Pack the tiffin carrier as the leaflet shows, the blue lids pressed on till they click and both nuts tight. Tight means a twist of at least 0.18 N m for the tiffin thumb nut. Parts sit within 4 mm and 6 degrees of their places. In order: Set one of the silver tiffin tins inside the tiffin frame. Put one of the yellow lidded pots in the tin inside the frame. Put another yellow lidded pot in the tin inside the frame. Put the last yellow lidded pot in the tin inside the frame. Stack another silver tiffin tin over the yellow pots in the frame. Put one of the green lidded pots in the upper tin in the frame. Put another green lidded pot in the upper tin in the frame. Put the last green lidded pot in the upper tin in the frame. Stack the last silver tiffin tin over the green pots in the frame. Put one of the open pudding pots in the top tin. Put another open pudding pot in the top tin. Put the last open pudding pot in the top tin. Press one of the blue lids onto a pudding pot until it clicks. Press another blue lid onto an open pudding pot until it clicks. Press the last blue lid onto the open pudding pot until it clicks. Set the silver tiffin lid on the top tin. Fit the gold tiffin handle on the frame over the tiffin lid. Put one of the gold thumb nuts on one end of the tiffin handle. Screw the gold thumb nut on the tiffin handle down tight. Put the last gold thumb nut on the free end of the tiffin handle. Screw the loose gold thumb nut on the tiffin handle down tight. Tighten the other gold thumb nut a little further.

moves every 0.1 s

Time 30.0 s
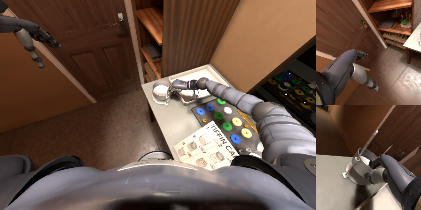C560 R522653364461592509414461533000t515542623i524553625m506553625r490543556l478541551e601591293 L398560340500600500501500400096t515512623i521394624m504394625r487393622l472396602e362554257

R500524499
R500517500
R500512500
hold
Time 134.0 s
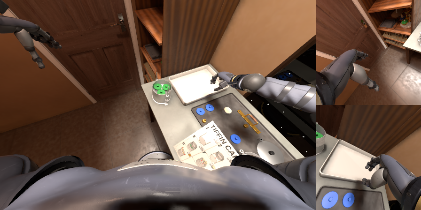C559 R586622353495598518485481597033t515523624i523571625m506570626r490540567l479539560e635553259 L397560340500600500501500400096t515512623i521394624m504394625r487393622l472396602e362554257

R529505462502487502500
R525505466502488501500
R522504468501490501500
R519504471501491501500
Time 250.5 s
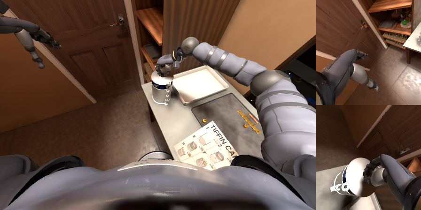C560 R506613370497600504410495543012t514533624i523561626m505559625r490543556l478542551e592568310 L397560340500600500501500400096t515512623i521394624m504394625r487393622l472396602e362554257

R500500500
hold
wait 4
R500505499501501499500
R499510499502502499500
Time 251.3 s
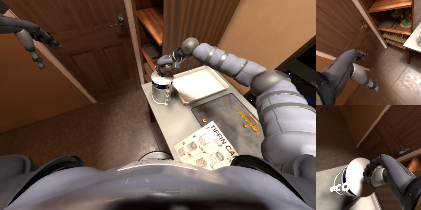C560 R506614370497600505410495544012t514533624i523561626m505559625r490543556l478542551e592568310 L398560340500600500501500400096t515512623i521394624m504394625r487393622l472396602e362554257

R500511499
R500508500
hold
R500501500
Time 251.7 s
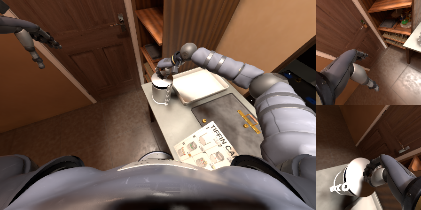C560 R505618370497600506411495545012t514533624i523561626m505559625r490543556l478542551e592570309 L397560340500600500501500400096t515512623i521394624m504394625r487393622l472396602e362554257

hold
hold
hold
R500508499
R500515499
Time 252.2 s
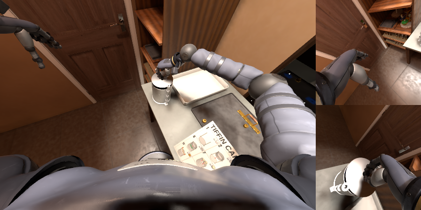C560 R506620370498600506411495545012t514533624i523561626m505559625r490543556l478542551e592571309 L398560340500600500501500400096t515512623i521394624m504394625r487393622l472396602e362554257

R500516500
R500511500
R500506499
hold
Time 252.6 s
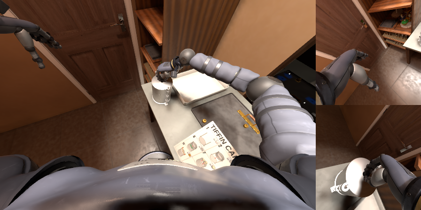C560 R505624370497600506411495545012t513533624i523561626m505559625r490543556l478542551e591573309 L398560340500600500501500400096t515512623i521394624m504394625r487393622l472396602e362554257

R500500500
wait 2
Rt502515495i499489496m500494497
Rt500501500i500499500m500499500
R500499500t500499500i500502500m500502500
Rt500497500i499503500m500503500
Rt500497500i499503500m500504500
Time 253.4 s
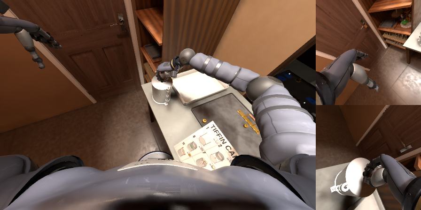C560 R505624370497600506411495545017t514530624i523563626m505561625r490543556l478542551e591573309 L398560340500600500501500400096t515512623i521394624m504394625r487393622l472396602e362554257

Rt500494500i499507500m500507500r500499502l500499501
Rt501495500i500505500m501506500r500496503l501497503
Rt501498500i501501499m501503500r500499505l501498505
R501495500t501498500i501501499m501503500r500499504l500499503
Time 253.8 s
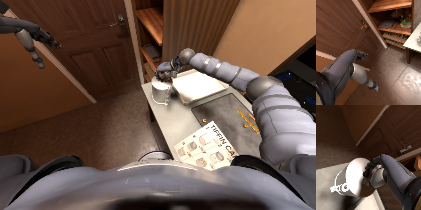C560 R505624370497600506411495545028t514525624i523568626m506568625r490541560l479539555e591573309 L397560340500600500501500400096t515512623i521394624m504394625r487393622l472396602e362554257

R501489500r500501505l500500502
R501481500r500499505l500500502
R503474500500501500500e504485503
R516471503500504500500r500500502
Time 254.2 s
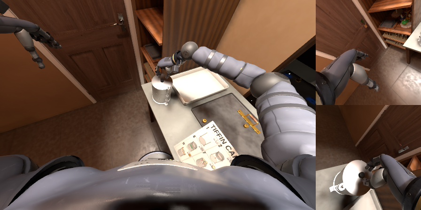C560 R507614370497600507411495546031t515524624i523569625m506570625r490540565l478539557e593569309 L398560340500600500501500400096t515512623i521394624m504394625r487393622l472396602e362554257

R531472505499507500500r500500501l500500502
R545477507499511500500
R551482506499514500500
R553487505499517500500l501500501
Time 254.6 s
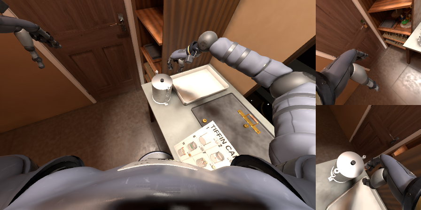C560 R526605373498600506421495561031t515524624i523569625m506570625r490540566l478539559e603564304 L397560340500600500501500400096t515512623i521394624m504394625r487393622l472396602e362554257

R552490503499519499500e529489478
R549494501499519499500e527491477
R547496499499519500500e524494477
R544498498499519500500e521495478
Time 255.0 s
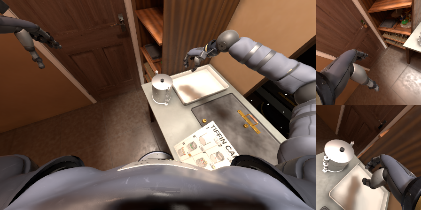C560 R544603373500600505438496579031t515524624i523569625m506570625r490540566l479539559e615561294 L398560340500600500501500400096t515512623i521394624m504394625r487393622l472396602e362554257

R542499497500519499500e519494479
R540500495500519499500
R539500494499519500500
R538501493499519500500
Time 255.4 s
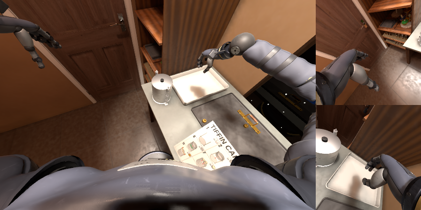C560 R564603371502600504466497594031t515524624i523569625m506570625r490540566l479539559e622559285 L397560340500600500501500400096t515512623i521394624m504394625r487393622l472396602e362554257

R537502492499519500500
R536503491499519500500
R535503490499519500500
R535503490500519500500
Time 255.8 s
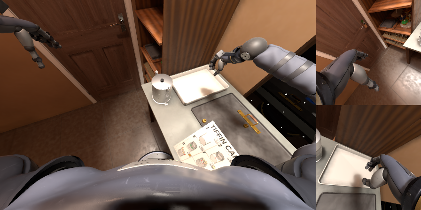C560 R579604367502600503494498600031t515524624i523569625m506570625r490540566l479539559e627558277 L397560340500600500501500400096t515512623i521394624m504394625r487393622l472396602e362554257

R535504489500519500500
R535505487499519500500
R534505486499519500500
R534507484499519500500
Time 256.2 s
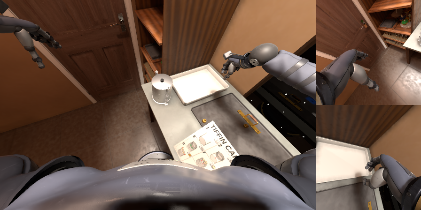C560 R594606361502600501522498597031t515524624i523569625m506570625r490540566l479539559e631557269 L397560340500600500501500400096t515512623i521394624m504394625r487393622l472396602e362554257

R535508483499519500500
R535508482500519500500
R535509481500519500500
R535510479499519500500
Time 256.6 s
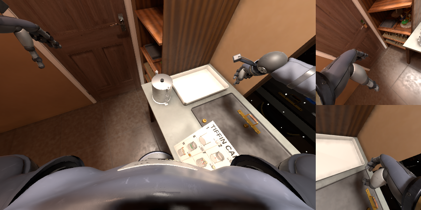C560 R609610353502600501549499587031t515524624i523569625m506570625r490540566l479539559e634556261 L397560340500600500501500400096t515512623i521394624m504394625r487393622l472396602e362554257

R536512477499519500500
R537514475500519500500
R539516473500519501500
R539518470500519501500
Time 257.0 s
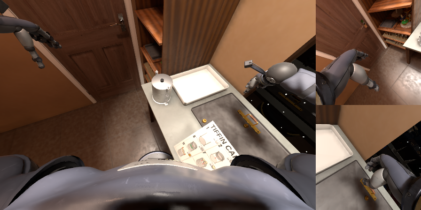C560 R626616342501600500571499570031t515524624i523569625m506570625r490540566l479539559e636553252 L398560340500600500501500400096t515512623i521394624m504394625r487393622l472396602e362554257

R539521468500518500500
R538524468500516500500
R537527468499515500500
R534530468499513500500
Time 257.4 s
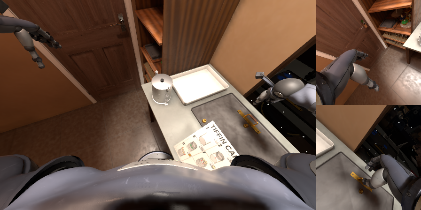C559 R641627329500600499586500551031t515524624i523569625m506570625r490540566l479539559e637550243 L397560340500600500501500400096t515512623i521394624m504394625r487393622l472396602e362554257

R531534469500511500500
R525538474500508500500
R520540479500506500500
R511535487
